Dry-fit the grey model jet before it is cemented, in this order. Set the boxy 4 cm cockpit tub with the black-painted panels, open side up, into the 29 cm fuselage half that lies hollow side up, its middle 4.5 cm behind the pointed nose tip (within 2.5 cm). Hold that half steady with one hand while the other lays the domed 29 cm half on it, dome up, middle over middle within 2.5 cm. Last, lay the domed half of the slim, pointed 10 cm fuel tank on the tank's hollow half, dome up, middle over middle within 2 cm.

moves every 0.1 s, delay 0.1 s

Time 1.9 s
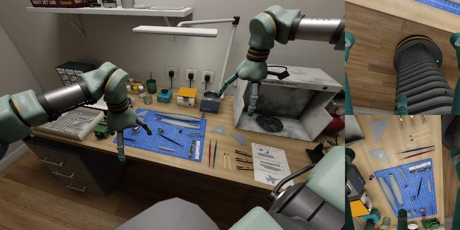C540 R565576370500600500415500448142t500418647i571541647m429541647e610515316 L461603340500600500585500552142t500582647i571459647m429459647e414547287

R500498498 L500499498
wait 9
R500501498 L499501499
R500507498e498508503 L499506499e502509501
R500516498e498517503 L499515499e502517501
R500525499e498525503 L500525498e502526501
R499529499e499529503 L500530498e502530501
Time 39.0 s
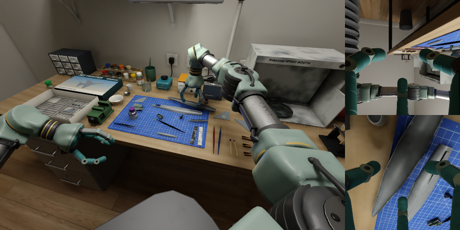C540 R530611415500600500451500413075t500455646i539523646m461523646e553553348 L445602328585553503470542586058t500537646i532481647m468481647e389590258

hold
hold
R501503496
R501507495
R502512495500499500500
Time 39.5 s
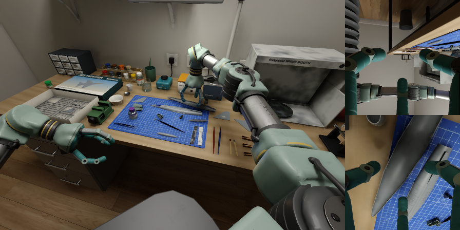C540 R530611415500600500451500413075t500455646i539523646m461523646e554553347 L445602328585553503470542586058t500537646i532481647m468481647e388590258

R501512496
R500512497
R500510497
R500506498
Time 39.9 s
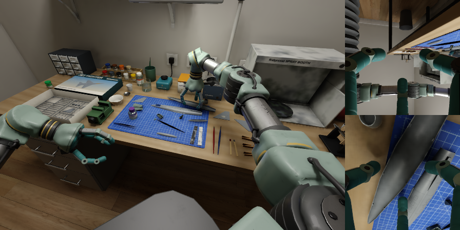C540 R530616414500600500452500412075t500455646i539523646m461523646e555556347 L445602328584553503470542586058t500537646i532481647m468481647e388590258

R500502498
hold
Rt500502500
R500499497t500505500i495497500m504497500
Rt500504497i497498498m503498499
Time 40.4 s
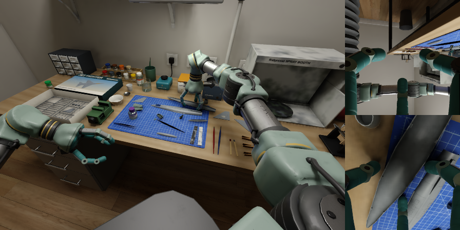C540 R530618414500600500452500412074t500456646i539523646m461523646e555557347 L445602328585553503470542586058t500537646i532481647m468481647e388590258

R500500497t500503499i497498500m503498500
R500501498t500503499i497498500m503498500
R500501498t500502497i499499497m502499496
R500501498t500501499i497498499m503498499
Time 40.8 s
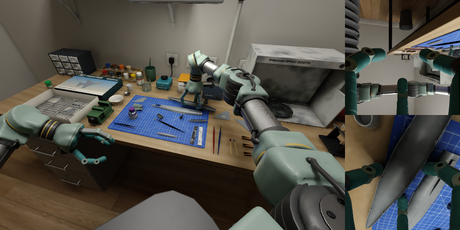C540 R530618414500600500452500412066t500460645i535520646m464521646e555557347 L445602328585553503470542586058t500537646i532481647m468481647e388590258

hold
Rt500502500i498499499m502498500
R499498497
Rm501499499
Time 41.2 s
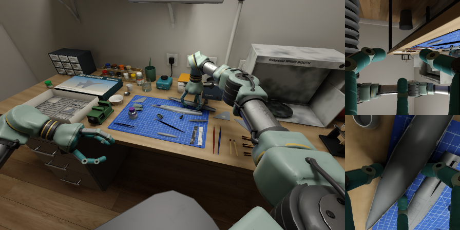C540 R530619414500600500452500412062t500460644i533519645m466520645e555558347 L445602328585553503470542586058t500537646i532481647m468481647e388590258

Rt500502499i499499499
hold
hold
R500494497
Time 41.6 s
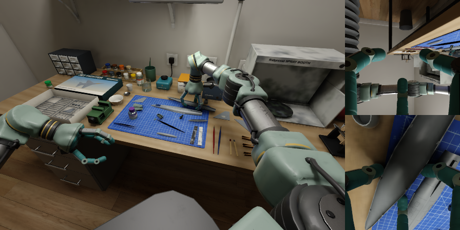C540 R530619414500600500452500412061t500461643i532519643m467520644e555558347 L445602328585553503470542586058t500537646i532481647m468481647e388590258

R500491497i500498500
R500488498
R500488498
hold
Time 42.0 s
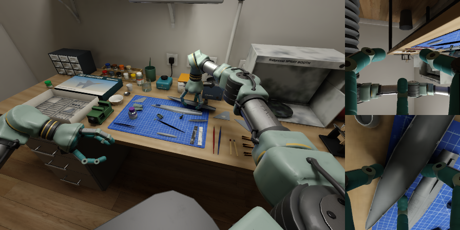C540 R530617414500600500452500412061t500461643i533519643m467520644e555557347 L445602328585553503470542586058t500537646i532481647m468481647e388590258

hold
R500497497
hold
hold
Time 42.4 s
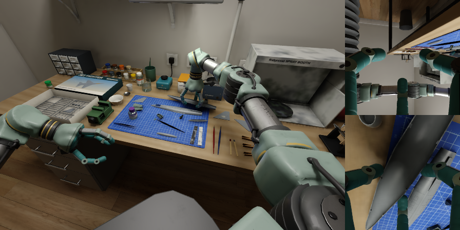C540 R530616414500600500452500412061t500461643i533519643m467520644e555556347 L445602328585553503470542586058t500537646i532481647m468481647e388590258

hold
R499492495
R497486491
R493481485
R490482478500498500500m500498500
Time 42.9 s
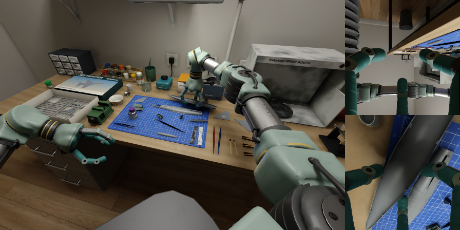C540 R530614413500600500452500412061t500461643i533519643m467520644e557555347 L445602328585553503470542586058t500537646i532481647m468481647e389590258

R484487468500497500500
R480493459500495500500e526505496
R476497451500494500500
R474498447499493500500
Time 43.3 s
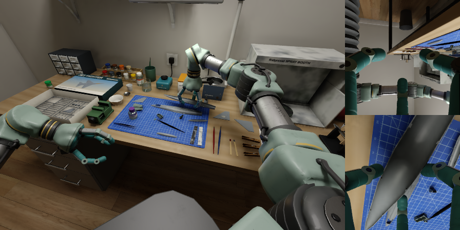C540 R525610405500600501454501411061t500461643i533519643m466519644e565553346 L445602328585553503470542586058t500537646i532481647m468481647e388590258

R473498446499493500500
R473499445499493500500
R473499446500493500500
R473499446500493500500
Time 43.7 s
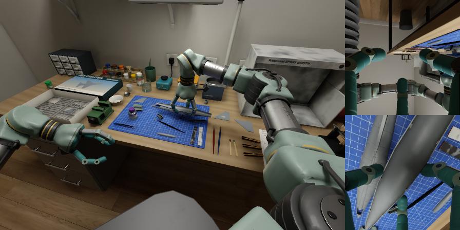C540 R514610389500600500462500408061t500461643i533519643m466519644e570555346 L443602329585553503470542586058t500537646i532481647m468481647e387589260

R473499446499493500500
R473499446499493500500
R473499446499493500500
R474500448500494500500
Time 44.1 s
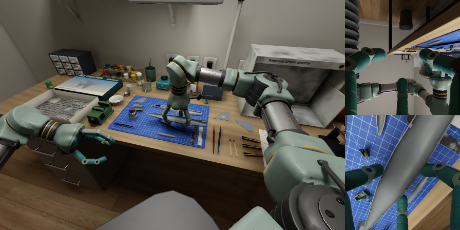C540 R505610371500600500469501405061t500461643i533519643m466519644e570557346 L443602329585553503470542586058t500537646i532481647m468481647e387589260

R476504453499495500500
R479507458499496500500
R482511464
R484514468
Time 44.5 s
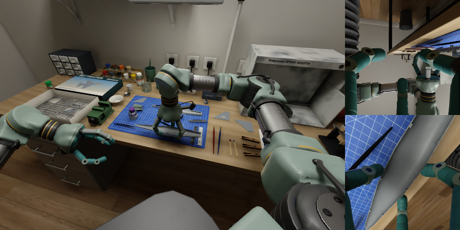C540 R497611355501600500475500403061t500461643i533519643m466519644e566559347 L443602329585553503470542586058t500537646i532481647m468481647e387589260

R488513475
R491510481
R495505489500500501500
hold
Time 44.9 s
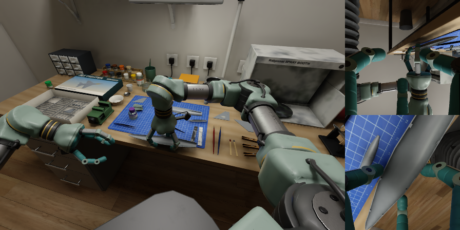C540 R492616346501600500476500403061t500461643i533519643m466519644e562563347 L443602329585553503470542586058t500537646i532481647m468481647e387589260

hold
hold
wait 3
R500499500
hold
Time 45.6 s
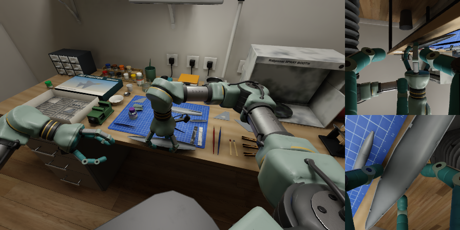C540 R491617345500600500476500403061t500461643i533519643m466519644e561564347 L443602329585553503470542586058t500537646i532481647m468481647e387589260

R500499500
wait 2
R500502499
R500505499
R500507498
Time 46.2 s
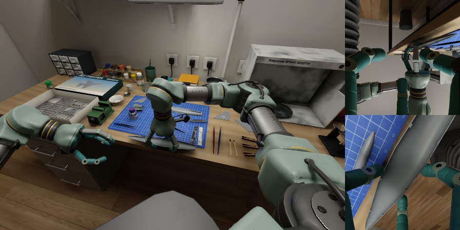C540 R491617345500600500476500403061t500461643i533519643m466519644e561564347 L443602329585553503470542586058t500537646i532481647m468481647e387589260

R500506498m500499500
R500504499t500501500i500499500
R500501499t500499501i501500501m499500501
R500498499t500498503i502501503m498501503
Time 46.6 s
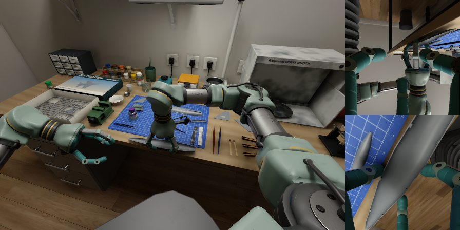C540 R491619345500600500476500403062t500461643i533519643m466519644e561565347 L443602329585553503470542586058t500537646i532481647m468481647e387589260

R500497499t500499501i500500501m500500501
R500497499t500498502i501501502m499501501
Rt500495502i503501502m497501501
hold
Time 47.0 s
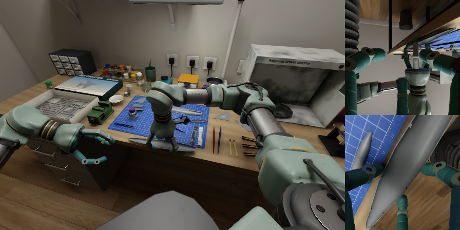C540 R491619345500600500476500403064t500460645i534519645m465520646e561565347 L443602329585553503470542586058t500537646i532481647m468481647e387589260

Rt500495502m498501501
hold
Rt500497501
Ri500500499
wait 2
Rm500500499
hold
